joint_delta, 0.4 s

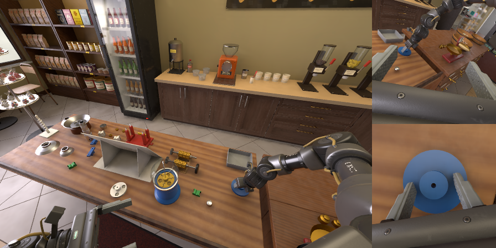R joints 64 58 -121 92 -22 -29 -49, 455 -473 27, 33 -10 -94, -28 -96 0, 60. L joints 48 60 -83 143 -6 1 -115, 312 65 394, 7 -99 -11, -98 -9 20, 110. Torso joints 888. Base. Camera 132 -28 817, 75 -25 -61, -32 -95 0

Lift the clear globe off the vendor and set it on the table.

R586552526615386477514540 L500501500500500501500500 B500500500
